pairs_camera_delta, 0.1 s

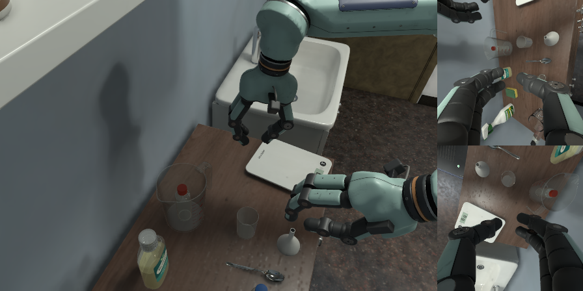R 83 -25 772, -12 69 72, -99 -11 -5, 27, tips 0 -27 176, 15 22 178, -15 22 178. L 150 120 584, -61 27 75, 67 68 31, 23, tips 0 24 177, 15 -21 178, -15 -21 178. Camera 774, 1 -71 -71

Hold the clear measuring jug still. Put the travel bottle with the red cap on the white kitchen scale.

R: position x=-21 y=+8 z=-2 rotation rx=-0.6 ry=+4.6 rz=+6.7 grip=-12 thumb thumb_x=+0 thumb_y=+10 thumb_z=-3 index index_x=+0 index_y=-7 index_z=-2 middle middle_x=+0 middle_y=-7 middle_z=-2 | L: position x=-4 y=-9 z=+17 rotation rx=-4.1 ry=+0.3 rz=+8.8 grip=-5 thumb thumb_x=+0 thumb_y=-2 thumb_z=+0 index index_x=+0 index_y=+1 index_z=+0 middle middle_x=+0 middle_y=+1 middle_z=+0
